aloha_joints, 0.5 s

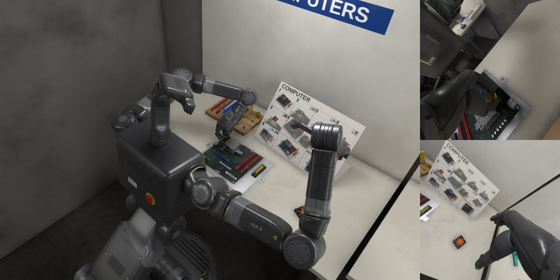R joints 150 86 -87 107 97 -107 22, 341 -444 334, 0 0 -100, 100 0 0, 96, tips 15 -12 123, 21 106 124, 4 106 125, -13 107 122, -28 104 102. L joints 105 10 -101 72 126 -110 -135, 442 52 69, 0 0 -100, 94 -33 0, 18, tips 15 -32 124, 24 -64 125, 6 -66 125, -10 -43 56, -22 -42 51. Torso joints 204. Base. Camera -424 -666 1110, 53 49 -69, 69 -72 1
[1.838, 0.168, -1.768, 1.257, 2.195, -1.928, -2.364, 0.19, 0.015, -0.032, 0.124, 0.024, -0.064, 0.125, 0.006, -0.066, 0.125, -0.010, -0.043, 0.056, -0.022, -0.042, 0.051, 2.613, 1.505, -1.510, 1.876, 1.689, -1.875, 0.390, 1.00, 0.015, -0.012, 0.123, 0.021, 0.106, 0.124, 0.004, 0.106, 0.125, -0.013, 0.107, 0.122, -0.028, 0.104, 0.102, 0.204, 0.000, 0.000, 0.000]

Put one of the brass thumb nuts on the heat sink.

[1.830, 0.244, -1.762, 1.289, 2.286, -1.792, -2.093, 0.29, 0.014, -0.026, 0.124, 0.024, -0.070, 0.125, 0.006, -0.071, 0.125, -0.010, -0.043, 0.056, -0.022, -0.042, 0.050, 2.613, 1.502, -1.510, 1.878, 1.690, -1.876, 0.394, 1.00, 0.015, -0.012, 0.123, 0.021, 0.106, 0.124, 0.004, 0.106, 0.125, -0.013, 0.107, 0.122, -0.028, 0.104, 0.102, 0.205, 0.000, 0.000, 0.000]
